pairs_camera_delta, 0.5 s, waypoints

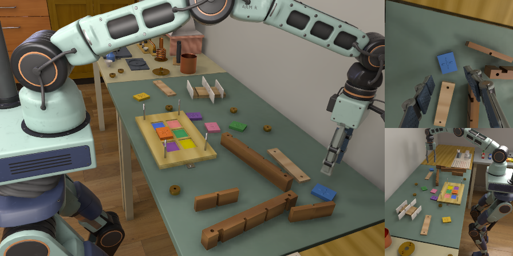R 353 83 787, -7 86 51, -65 35 -68, 61. Base. Camera 564, 6 -86 -51

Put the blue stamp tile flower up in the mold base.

position x=-4 y=+52 z=+27 rotation rx=+0.0 ry=+0.4 rz=+0.2 grip=+1
